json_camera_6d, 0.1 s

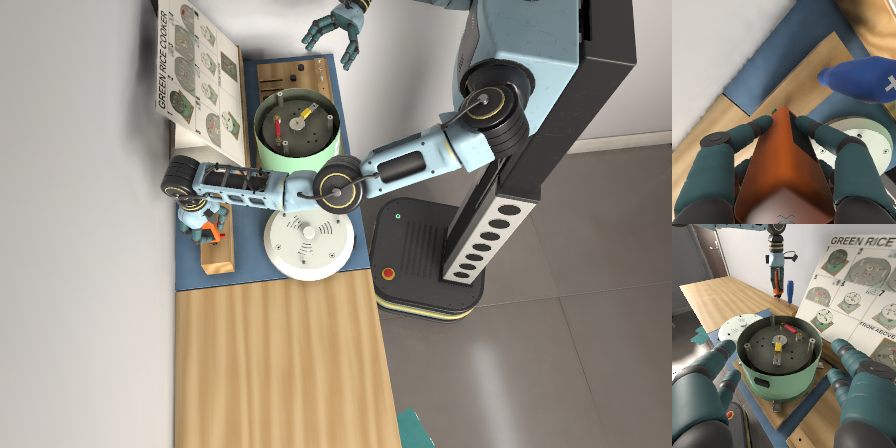R -23 -435 1249, -52 85 1, -83 -51 23, 100, tips 19 -58 131, 19 58 131, -19 58 131, -19 -58 131. L -294 8 1132, -2 43 90, 61 -71 35, 21, tips 19 19 130, 19 -19 131, -19 -18 131, -19 18 131. Base. Camera 1971, 2 -43 -90
{"right": {"position": [-0.023, -0.435, 1.249], "rotation": [-0.198, -0.115, -0.973, -0.829, -0.511, 0.229], "gripper": 0.100, "thumb": [0.019, -0.058, 0.131], "index": [0.019, 0.058, 0.131], "middle": [-0.019, 0.058, 0.131], "ring": [-0.019, -0.058, 0.131]}, "left": {"position": [-0.294, 0.008, 1.132], "rotation": [-0.793, -0.557, 0.248, 0.609, -0.711, 0.351], "gripper": 0.021, "thumb": [0.019, 0.019, 0.130], "index": [0.019, -0.019, 0.131], "middle": [-0.019, -0.018, 0.131], "ring": [-0.019, 0.018, 0.131]}, "base": [0.000, 0.000, 0.000]}

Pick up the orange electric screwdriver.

{"right": {"position": [-0.023, -0.436, 1.250], "rotation": [-0.187, -0.115, -0.976, -0.834, -0.506, 0.220], "gripper": 0.100, "thumb": [0.019, -0.057, 0.131], "index": [0.019, 0.057, 0.131], "middle": [-0.019, 0.058, 0.131], "ring": [-0.019, -0.057, 0.131]}, "left": {"position": [-0.294, 0.009, 1.132], "rotation": [-0.793, -0.556, 0.248, 0.609, -0.712, 0.351], "gripper": 0.003, "thumb": [0.019, -0.016, 0.106], "index": [0.019, 0.031, 0.085], "middle": [-0.019, 0.031, 0.085], "ring": [-0.019, -0.031, 0.085]}, "base": [0.000, 0.000, 0.000]}
